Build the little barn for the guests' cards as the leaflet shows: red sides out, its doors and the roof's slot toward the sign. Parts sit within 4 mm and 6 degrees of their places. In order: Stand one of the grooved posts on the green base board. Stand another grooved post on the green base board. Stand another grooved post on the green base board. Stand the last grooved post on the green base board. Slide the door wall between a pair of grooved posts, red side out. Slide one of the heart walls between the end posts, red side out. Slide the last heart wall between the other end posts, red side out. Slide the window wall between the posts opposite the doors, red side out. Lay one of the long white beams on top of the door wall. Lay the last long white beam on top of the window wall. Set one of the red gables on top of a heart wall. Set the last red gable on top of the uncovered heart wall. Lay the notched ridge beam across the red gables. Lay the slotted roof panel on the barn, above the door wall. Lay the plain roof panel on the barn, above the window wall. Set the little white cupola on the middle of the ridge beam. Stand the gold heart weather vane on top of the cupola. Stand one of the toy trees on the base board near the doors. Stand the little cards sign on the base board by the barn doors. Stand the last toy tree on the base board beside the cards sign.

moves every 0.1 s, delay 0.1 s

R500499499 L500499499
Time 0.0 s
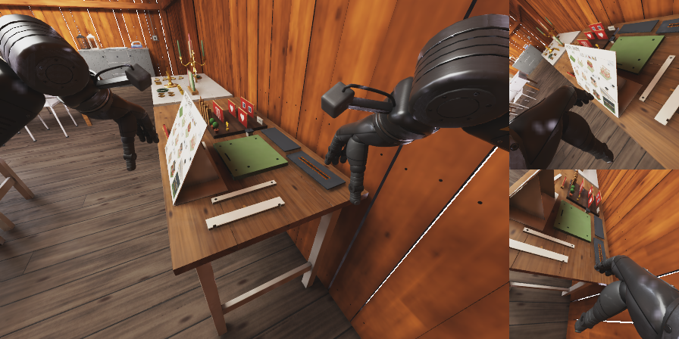C536 R543556326500600500497500600096t515488623i521606624m504606625r487607622l472604602e615536280 L438555348500600500504500400096t515512623i521394624m504394625r487393622l472396602e387547279 E498527

hold
Li501500500r500511501l500502501
Li502500500m501500500r500542494l502524507
Lm502500500r502564467l506554496
Li502500500r503553448l507562468
Lr502526452l504540454
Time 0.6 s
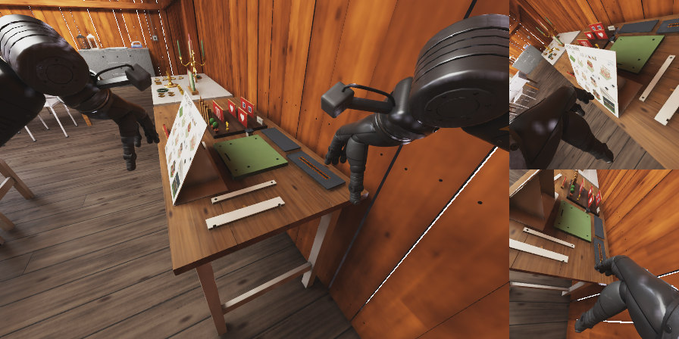C536 R543556326500600500497500600096t515488623i521606624m504606625r487607622l472604602e615536280 L438555348500600500504500400096t515512623i523395624m505394625r488448605l476435607e387547279 E498527

Ll502514464
hold
Li500502501r500499497l501499493
R505497498502500500500t500506501i500494501m500494500r500494500l500496502 L498501498500502500500t500494501i500509501m500506500
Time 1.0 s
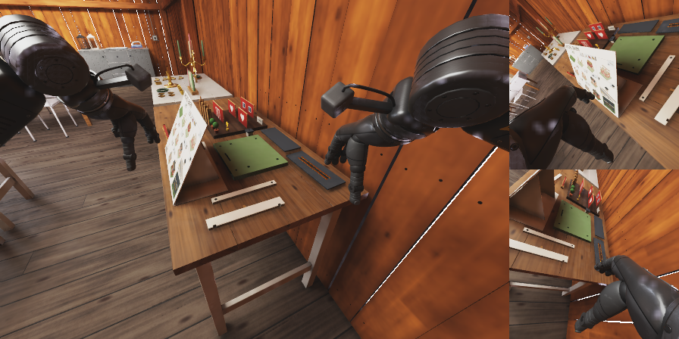C536 R543556326500600500497500600096t515488623i521606624m504606625r487607622l472604602e615536280 L438555348500600500504500400096t515512623i524395624m506394625r490461567l478462564e387547279 E498527

R512494496504499500500t500511501i500489501m500488500r500488500l500491504 L495505496500506500500t500489501i500514501m500512500
R524489493508497501500t500511501i500488501m500488500r500488500 L490513492500513500500t500489501i500512500m500512500l500500499
R536484489511496501500t500512500i500488500m500488500r500488500 L484521488500519500500t500488500i500510499m500512500
R547480487514495501500t500512500i500489500m500488500r500488500l501495503 L479527486500525500500t500487500i500511500m500512500
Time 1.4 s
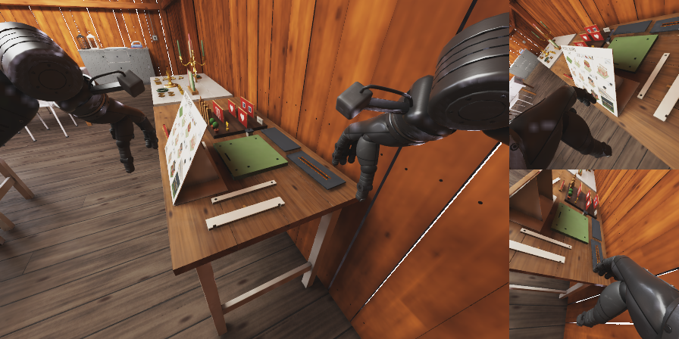C536 R548554325500600505495495600083t515498624i521595626m504596625r488596622l472597606e620537276 L436558346500600500495500400081t515503624i524408626m506404625r490459566l479461559e384549276 E498527

R552477486516495501500t500512500i500489500m500488500r500488500l501490503 L476531485501528500500t500487500i500512500m500512500
R554477486517495502500t500513500i500489500m500488500r500488500l501486503 L475532485501529500500t500487500i500513500m500512500
R555478486517494502500t500506500i500493500r500493500l500488501 L475533485500529500500t500488500i500510500m500512500
R554479486516494502500t500510499i500495499m500498499r500495500l500493500 L475531486500529500500t500491500i500505500m500505500
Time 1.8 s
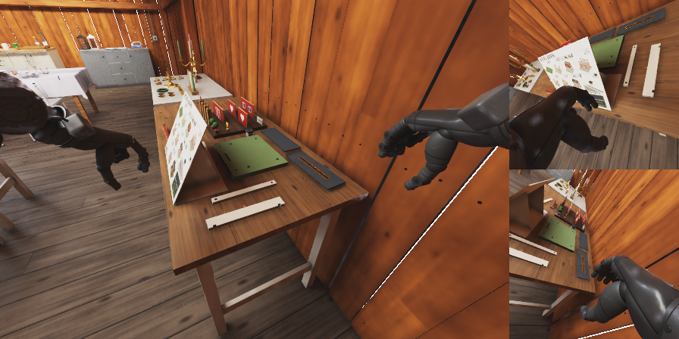C536 R567546321497597526488474596055t515511624i521582626m504582625r488582622l473586609e633544254 L427570341500600500460500408053t515488624i524421625m506418625r490459566l478461559e375557264 E498527

R550479487516495502500t500499500i500498500m500498500l500499500 L477529486500527499500t500498500i500503500m500505500
R541483490513496502500t500503500i500496500m500496500r500496500l500497500 L481524489500522499500t500498500m500503500
R530487493509497502500t500506499i500496500m500497500r500497500 L486517492500516500500t500497499i500503499m500503499
R517493496505499501500t502524495i500487498m500494499 L492509496500510500500t501485497i499508499m500507498r500500498l501500498
